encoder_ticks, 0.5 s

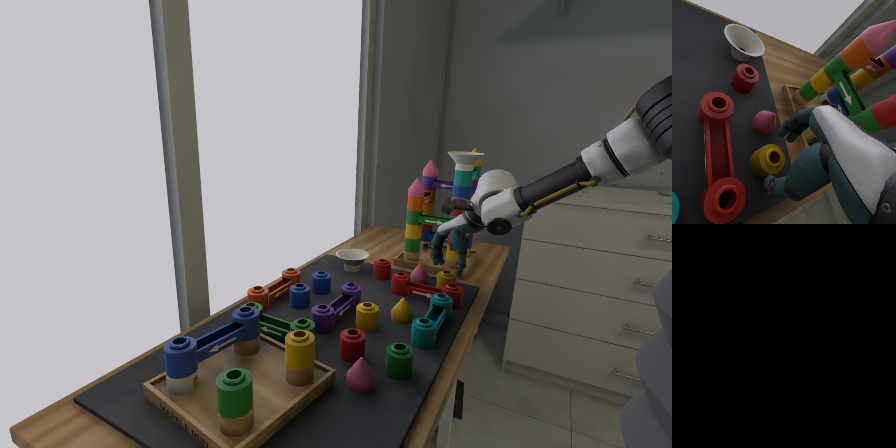R joints -25 58 64 31 -25 60, 235 -730 74, 0 0 -100, 58 -81 1, 57, tips 15 11 124, 24 83 125, 7 83 125, -10 40 66, -22 39 60. Torso joints 457. Base. Camera 291 176 410, 23 -94 -27, -97 -24 2
1768,2703,2774,2398,1760,2732,57,15,11,124,24,83,125,7,83,125,-10,40,66,-22,39,60,457,0,0,2048

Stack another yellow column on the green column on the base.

1866,2635,2682,2402,1773,2619,57,15,11,124,24,83,125,7,83,125,-10,40,66,-21,39,60,457,0,0,2048
